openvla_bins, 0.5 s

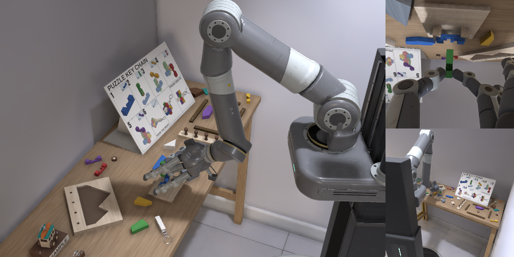R -87 121 1587, -77 23 59, -40 55 -73, 11, tips 0 -20 176, 30 104 172, 0 14 178, -30 104 172. Base. Camera 1164, 0 -80 -60

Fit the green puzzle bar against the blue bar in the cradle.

128 140 137 131 125 134 0 128 128 128 128 129 127 128 128 128 128 129 128 128 128 128
